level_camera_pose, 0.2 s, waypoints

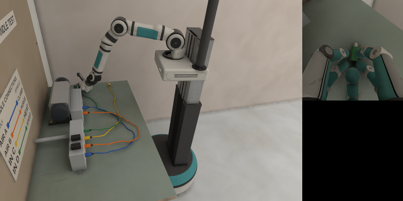R -509 878 1375, -62 72 31, 78 56 26, 25, tips 0 -25 147, 23 -7 147, 9 14 147, 12 -17 93, -16 -5 147. Base. Camera 904, 4 56 83, 100 -7 0
R373719594438572531578556526025t500500500i500500500m500500500r500500500l500500500 B500500500

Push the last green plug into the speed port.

R373721594438572531578556526025r500500501
